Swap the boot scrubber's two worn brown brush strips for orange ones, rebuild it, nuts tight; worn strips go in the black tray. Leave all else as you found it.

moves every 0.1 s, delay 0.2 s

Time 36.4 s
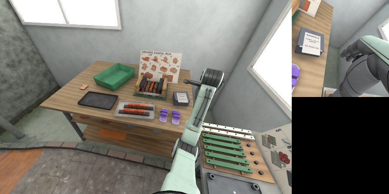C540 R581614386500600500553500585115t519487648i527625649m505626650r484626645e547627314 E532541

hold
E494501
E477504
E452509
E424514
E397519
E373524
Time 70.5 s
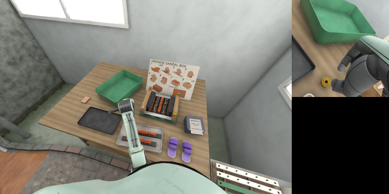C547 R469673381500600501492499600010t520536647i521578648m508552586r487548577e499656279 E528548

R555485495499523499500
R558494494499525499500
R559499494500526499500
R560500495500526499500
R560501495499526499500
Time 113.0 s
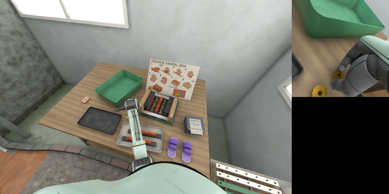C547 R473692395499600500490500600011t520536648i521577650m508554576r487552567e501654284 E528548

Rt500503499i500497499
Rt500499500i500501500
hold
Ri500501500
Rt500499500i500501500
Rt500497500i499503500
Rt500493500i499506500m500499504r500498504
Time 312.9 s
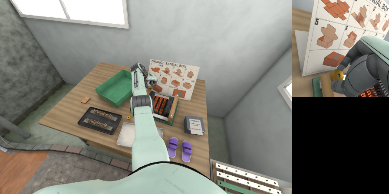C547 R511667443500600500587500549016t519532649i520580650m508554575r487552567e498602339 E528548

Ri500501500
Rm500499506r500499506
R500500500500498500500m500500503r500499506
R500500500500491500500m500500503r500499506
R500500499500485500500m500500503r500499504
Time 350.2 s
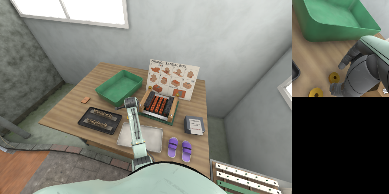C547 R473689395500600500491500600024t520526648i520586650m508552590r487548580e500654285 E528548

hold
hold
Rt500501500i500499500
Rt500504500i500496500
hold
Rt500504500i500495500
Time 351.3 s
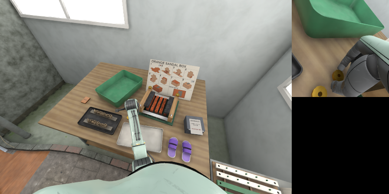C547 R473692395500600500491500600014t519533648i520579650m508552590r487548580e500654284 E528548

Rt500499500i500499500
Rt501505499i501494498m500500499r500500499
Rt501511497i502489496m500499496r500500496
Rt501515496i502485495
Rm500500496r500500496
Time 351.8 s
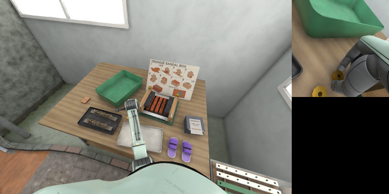C547 R473692395500600500491500600012t519534648i521576650m508552589r487548578e500654284 E528548

Rt502515496m500500496r500500497
Rm500500496r500500497
Rm500500496r500500497
R500498500m500500496r500501497
R500486500
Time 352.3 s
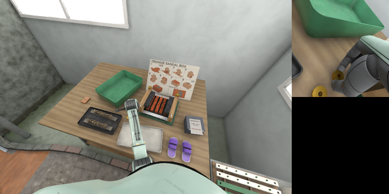C547 R473692395500600500491500600010t519534648i521576649m508552583r487549573e500654284 E528548

R501472500m500500496r500501497
R502455500
R506445498500499500500
R518445494500496500500m500501498r500501498
R533453490500493500500
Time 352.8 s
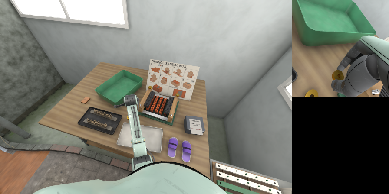C547 R474678395500600500491500600011t519535648i521576649m508552577r487550569e500653287 E528548

R548469486499490500500
R557485484499488500500
R560495482499487500500
R561499481499487500500
R561499481499488500500
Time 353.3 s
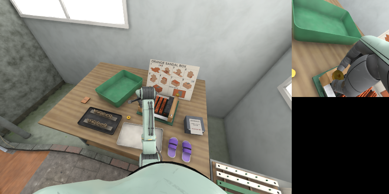C547 R500660387500600501471499596011t519535648i521576649m508553576r487551567e511653289 E528548

R562499482500488500500
R562499482500488500500
R561500482499488499500
R559500482499488499500
R554500483499489500500
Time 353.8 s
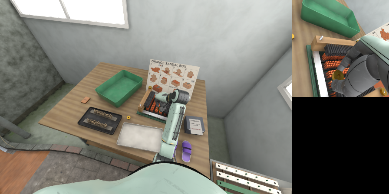C547 R530659378499600501452499588011t519535648i521576649m508553576r487551567e523652287 E528548

R539503488499492500500
R523505493499495499500
R509504497
hold
R500500500
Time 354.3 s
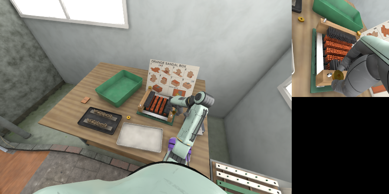C547 R552661371500600501438499579011t519535648i521576649m508553576r487551567e536649289 E528548

hold
hold
hold
R495502501
R491505502
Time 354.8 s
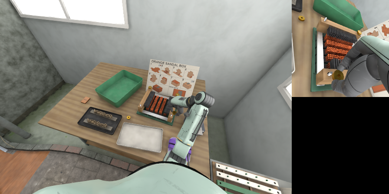C547 R552661371500600500439500579011t519535648i521576649m508553576r487551567e536649289 E528548

R491506501
R492505501
R495503501
R499502500
R500503500
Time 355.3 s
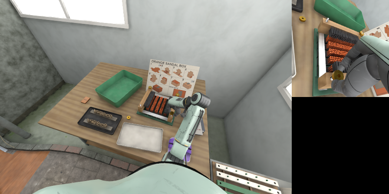C547 R548663372500600500439500579011t519535648i521576649m508553576r487551567e534650288 E528548

R500505500
R500507500
R500508500
hold
hold
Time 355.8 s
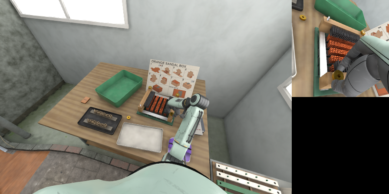C547 R548666372500600500439500579011t519535648i521576649m508553576r487551567e533651287 E528548

hold
R500500500500517500500
R500500500500534500500
R500499500500539500500
R500500500500538500500
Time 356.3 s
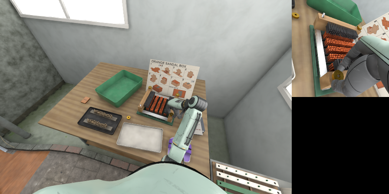C547 R548667372500600500454500589011t519535648i521576649m508553576r487551567e531652284 E528548

R501500500501537499500
R501499500501536499500
R500500500500535500500
R500500500500534500500
R500500500500535499500
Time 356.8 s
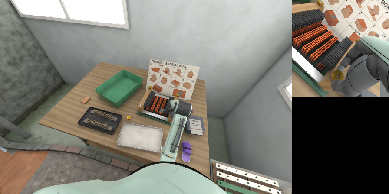C547 R548667372500600500523500597011t519535648i521576649m508553576r487551567e521657275 E528548

R500500500500535499500t503515496i502487497m500501500r500501500
R500500500500536499500
R501500500499537500500
R501500500499538500500
R500500500499536500500
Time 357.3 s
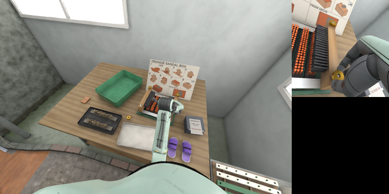C547 R548667372500600501580500561011t519535648i521576650m508554575r487551567e515657277 E528548

R500500500500523500500
hold
R500499500499501500500
R500500500
Rt502511497i501490497
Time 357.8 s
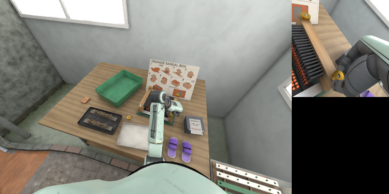C547 R548667372500600501597500522011t519535648i521576650m508554576r487552567e513654287 E528548

R501500500t501504499i501497499
R502500500t500499500i500501500
R503500500
R505500503500499500500i500501500
R506500512500493500500t500501500i500502500
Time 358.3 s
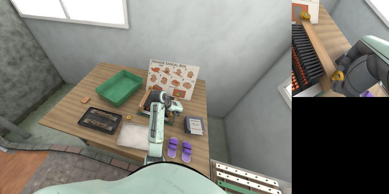C547 R549667372500600500597500523015t519532648i521577650m508554576r487552567e513653287 E528548

R508500520500486500500t501500499i500504500
R514501520500482500500i499504500
R521501514501482500500
R522500500501482500500t499507499
R517499487501482500500t497506499
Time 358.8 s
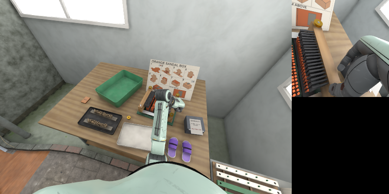C547 R553667379500600499590501543023t522525649i521581650m508554576r487552567e516652289 E528548

R505500480501482500500t494502499
R491501480500481499500t494498500
R480501487500481499500t495495501
R474501496500481500500t497492502
R475501507500482501500t501491502
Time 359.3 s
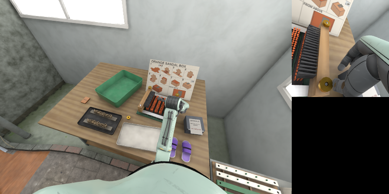C547 R556667373501600500571500570012t518537646i520581650m508554576r487552567e518656280 E528548

R478501517500482501500t505493502
R488500524500482500500t507498501
R499500525500483500500t507503500
R513500519501490501500t505507499
R523500509501496501500t501509499
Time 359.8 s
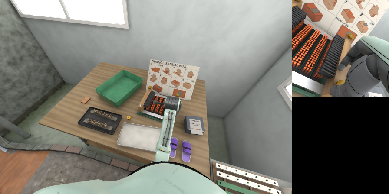C547 R547667380501600499543500590028t518521649i520581650m508554576r487552567e518656280 E528548

R525499495t497509499
R521500483t491507499
R508500476t490500500
R495501476t492495500
R484500484t495492501
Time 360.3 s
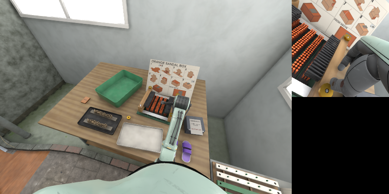C547 R556667379500600500538500593011t523537647i520581650m508554576r487552567e523655282 E528548

R477501493t498491501
R477501505t502492502
R482501515t505495501
R492501522t507500501
R503500524t507505500
